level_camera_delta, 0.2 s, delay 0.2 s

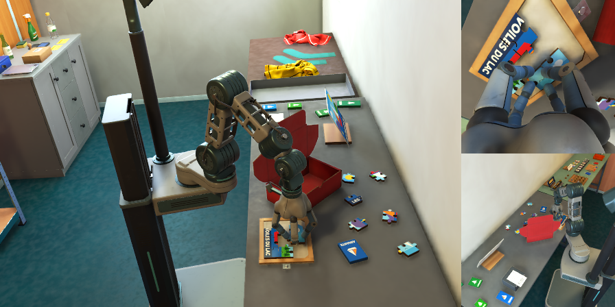R 95 988 1111, 0 100 0, 100 0 -6, 35, tips 0 -23 158, 21 0 158, 0 31 158, -22 0 158. Base. Camera 1022, -6 52 85, 99 11 0

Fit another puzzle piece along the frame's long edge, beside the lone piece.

R506500518500500500485t500506498i492500497m500493498r508500497 B500500500
